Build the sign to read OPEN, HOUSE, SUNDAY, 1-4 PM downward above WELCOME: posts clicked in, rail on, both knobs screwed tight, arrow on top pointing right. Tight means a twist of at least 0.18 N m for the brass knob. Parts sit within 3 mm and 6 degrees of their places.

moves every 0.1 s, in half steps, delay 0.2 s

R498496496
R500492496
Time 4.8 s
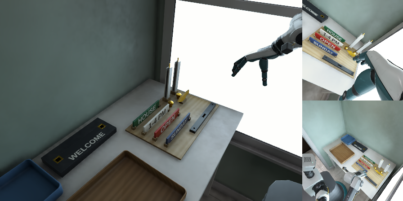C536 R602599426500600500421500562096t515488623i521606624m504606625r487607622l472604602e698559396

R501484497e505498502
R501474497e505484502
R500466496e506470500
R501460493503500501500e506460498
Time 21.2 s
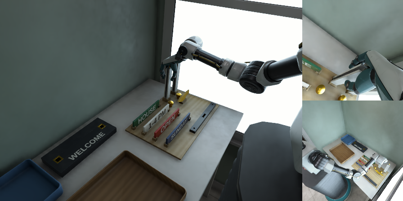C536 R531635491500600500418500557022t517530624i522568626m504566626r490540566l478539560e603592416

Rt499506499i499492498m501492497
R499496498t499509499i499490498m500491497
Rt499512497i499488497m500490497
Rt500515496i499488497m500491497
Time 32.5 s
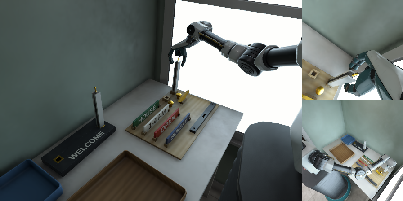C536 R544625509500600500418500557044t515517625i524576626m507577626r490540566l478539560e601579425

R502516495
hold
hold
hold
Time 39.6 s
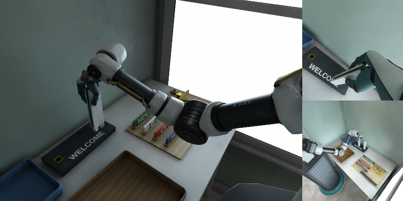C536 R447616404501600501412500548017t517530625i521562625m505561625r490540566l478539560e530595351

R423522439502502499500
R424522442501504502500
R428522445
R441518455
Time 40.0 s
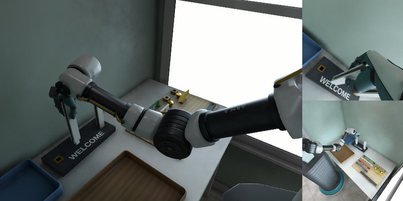C536 R432620392502600501413501549017t517530625i521562625m505561625r490540566l478539560e519592341

R456512466502500499500
R477506481
hold
hold
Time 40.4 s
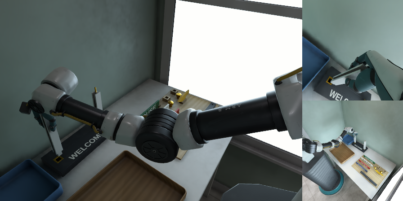C536 R418626382502600502414501550017t517530625i521562625m505561625r490540566l478539560e509584333

hold
hold
R503498497
R503504497
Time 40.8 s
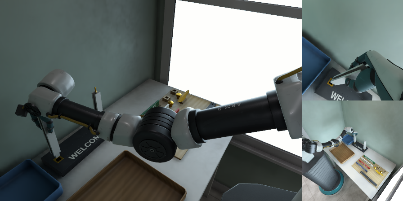C536 R418626382502600502414500550017t517530625i521562625m505561625r490540566l478539560e509584333

R503512497
R503518497
R501516497
R501510497
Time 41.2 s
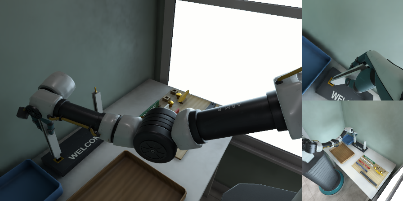C536 R418629382502600502414501550017t517530625i521562625m505561625r490540566l478539560e510585333

R501508497
R503510497
R503506497
hold
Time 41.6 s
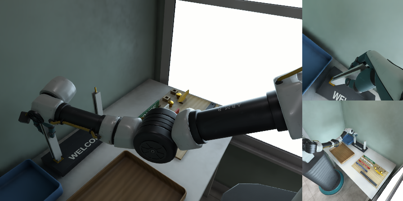C536 R418632382502600502414501550017t517530625i521562625m505561625r490540566l478539560e510585333

hold
hold
R502510499
R502524499
R502532499
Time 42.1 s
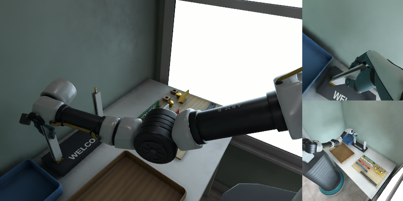C536 R418633382501600502414500550017t517530625i521562625m505561625r490540566l478539560e510585333

R503534497t497504500i500499501m499500500
R505540496497500499500t497507499i500498501
R505536496t497512499m498502501
R506536498t499518497
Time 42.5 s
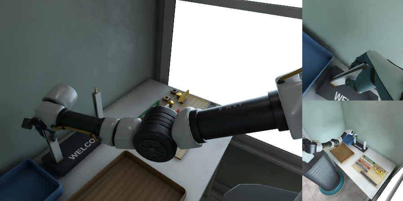C536 R417637383500600502414499550018t515527625i521561625m504560625r490540566l478539560e508583333

R506532498t500523494m500501500
R506514498t501527491i500498499m501499500
R506496498t502531488i500498498
R502482499t503531485i500499498
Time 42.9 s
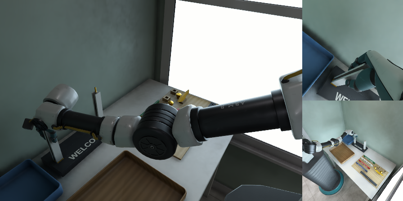C536 R417637382500600501414500550019t514528626i521561626m503562626r490540566l478539560e508582334

R499470498t503530485i500497498m501497499
R497468499t503530484i500493497m501494497
hold
Rt495495502i499492499m500493497
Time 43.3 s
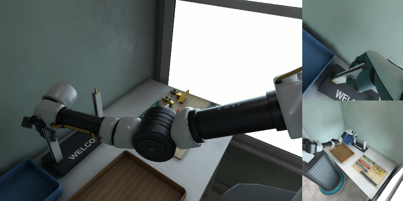C536 R418636382503600500414503550017t515535623i521567626m504566628r490540566l478539560e509584333

Rt494491504
R500480500t496496502i499494499m500495498
R507502495499500498500t502504499i501501500m500501501
R508512492498500496500t505507497i501505500m500505502
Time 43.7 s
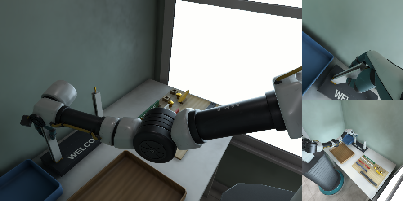C536 R417633383501600501414500550020t512529626i521564626m504563626r490540566l478539560e509584333

R506498493t504503497i501507500m500507501
R502472495t502498498i500507500m500507500
R501440497t500485500i500512499m501511498
R501418497t500485501i501506499m502507498
